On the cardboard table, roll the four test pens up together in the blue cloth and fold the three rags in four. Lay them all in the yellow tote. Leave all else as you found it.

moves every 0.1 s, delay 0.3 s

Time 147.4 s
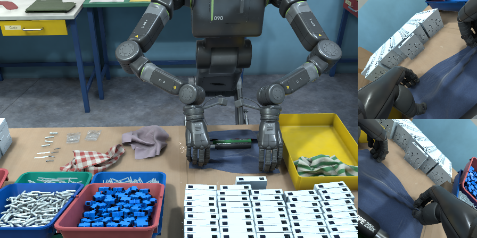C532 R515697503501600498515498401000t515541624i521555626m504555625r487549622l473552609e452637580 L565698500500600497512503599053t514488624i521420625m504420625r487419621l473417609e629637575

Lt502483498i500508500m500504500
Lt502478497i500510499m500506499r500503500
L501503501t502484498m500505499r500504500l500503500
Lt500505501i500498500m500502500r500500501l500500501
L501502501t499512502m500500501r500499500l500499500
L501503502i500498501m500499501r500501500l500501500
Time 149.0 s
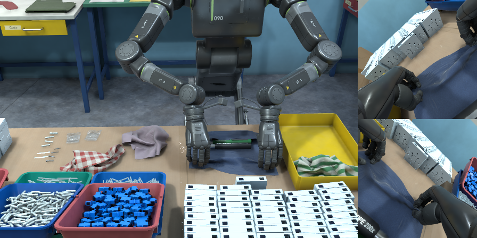C532 R515697502501600498515498401000t515541624i521555625m504555625r487549622l473552609e452637580 L565699501500600496512504599007t517457619i521438623m504432624r487433622l472431609e629637576

Lt499501502i500501501m500502501r500502500
Lt499505503i500500501m500501501r500503500l500503500
L501505503t499503502i500500501m500501501r500503500l500503500
Lt499503502r500503500l500503500
Lt500499500i500501500m500502500
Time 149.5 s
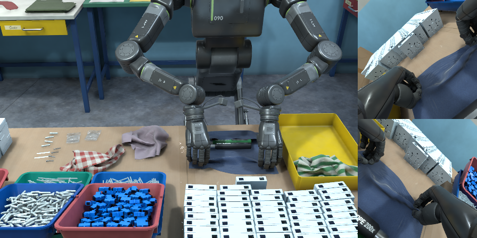C532 R515697503501600498515498401000t515541624i521555626m504555625r487549622l473552609e452637580 L565699500499600495512505599002t517455620i521441623m504436624r487437622l472435609e629637576

L501505504m500502500r500502500l500502500
Lt500493498i500505499m500504500r500502500
Lt501492496i500506498m500504499
L502505504t501492497l500501500
Lt501493497i499506498m500503499r500502500l500502500
L501504505i499506499m500502500
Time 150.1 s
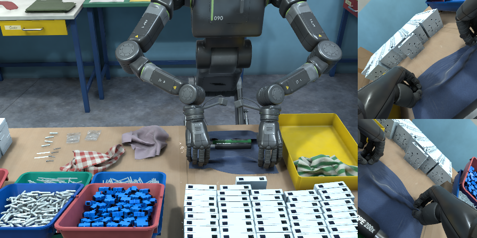C532 R515697503501600498515498401000t515541624i521555626m504555625r487549622l473552609e452637580 L565699501499600495512505599000t516454621i521443623m504440624r487442622l472440609e629637576

hold
L502505504
Lt501493498i500507498m500501500r500501500l500501500
hold
Li500508498m500501500r500501500
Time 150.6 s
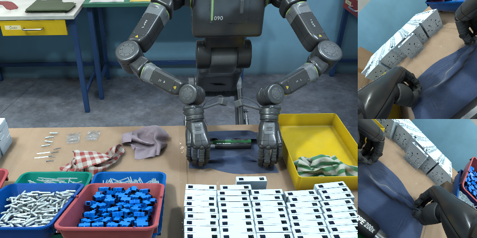C532 R515697503501600498515498401000t515541624i521555626m504555625r487549622l473552609e452637580 L565698501499600495512505599000t515452621i521443624m504443623r488445622l472442609e630637576

Lt502493497m500502500r500502500l501502500
Lt502492497
L501505504i499509497
Lm500502499r500501500l500501500
Lt502491496
Li499510497r500501500l500501500
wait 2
Rt500502499i500498499m500499499 Lm500502500
Rt501507497i499495498m500498499
Rt501513495i499492497m501496498
Rt502516494i499491497 Lm500502499r500501500l500501500
hold
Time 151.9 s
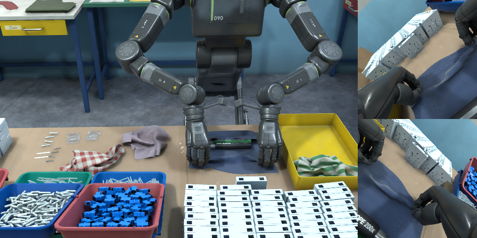C532 R515697503501600498515498401000t515541624i521554625m504555625r487549622l473552609e452637580 L565698501499600495512505599000t515451621i521444625m504445624r488447622l473445609e630637576

Rm500497499 Lt502490496
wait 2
L500499501500500500500i499511496
L501500502t502493497i500509497
L502500502501500499500t501501500i500505498m500500501r500497500l500497500
L502499503t500509503i500501500m500498502r500495500l500495500
L500496502t500511503i500499500r500495500l500495500
L500494501
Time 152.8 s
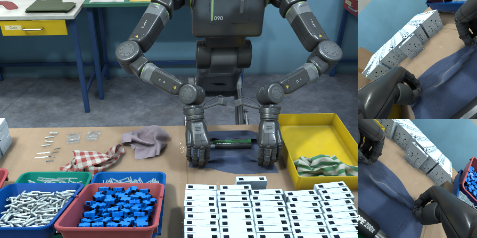C532 R515697503501600498515498401000t515542623i521554625m504554624r487549622l473552609e452637580 L565698501499600495512505599000t515452621i521444625m504446624r488448622l473446609e630637576

L500492500t500506501i500498500m500498500r500497500l500497500
L499493500501500500500t500509500i500493500m500492500r500492500l500492500
L498494501502501500500t500513500i500488500m500487500r500490500l500492500
L498496501502501500500t500517500i500484500m500485500r500485500l499486500
Lt500515500i500485500m500486500l500485500
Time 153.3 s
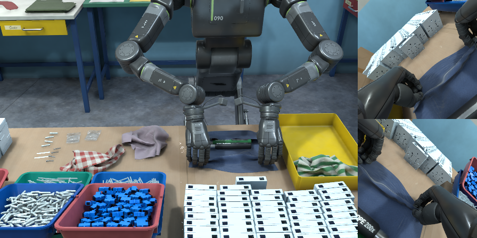C532 R515697503501600498515498401000t515542623i521554625m504554624r487549622l473552609e452637580 L565696502500600496512504599006t515464624i521443625m504443625r488442622l473440609e630636576

Lr500490500
Lm500495500r500494500
hold
hold
hold
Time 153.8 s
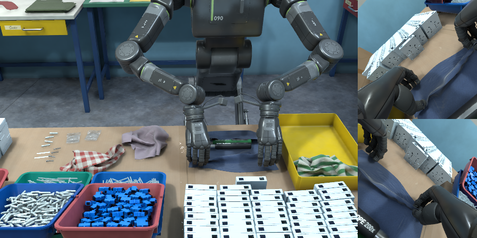C532 R515697503501600498515498401000t515542623i521554625m504554624r487549622l473552609e452637580 L565695502500600498513502599046t515484624i521422625m504423626r487423622l472420609e630636575

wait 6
L501494503t500499500i500502500m500501500r500502500l500501500
L501489506
L500489508r500501500
L499494511m500501500
L498498513
L498500513
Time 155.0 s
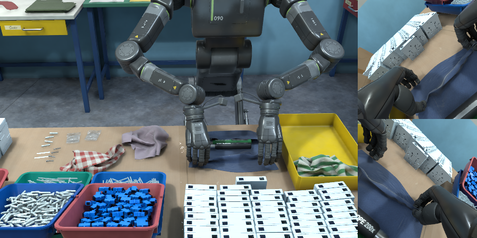C532 R515697503501600498515498401000t515542623i521554625m504554624r487549622l473552609e452637580 L565693503500600498513502599045t515483624i521424625m504423626r487423622l472421609e632635575

L498503509
L499506504
L499507501
L500507501
L500507500
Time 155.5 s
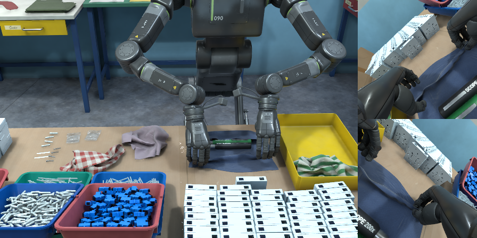C532 R515697503501600498515498401000t515542623i521554625m504554624r487549622l473552609e452637580 L564693508500600498513502599045t515483624i521424625m504424625r487423622l472421609e633637577

L500507500
L500504500
hold
hold
hold
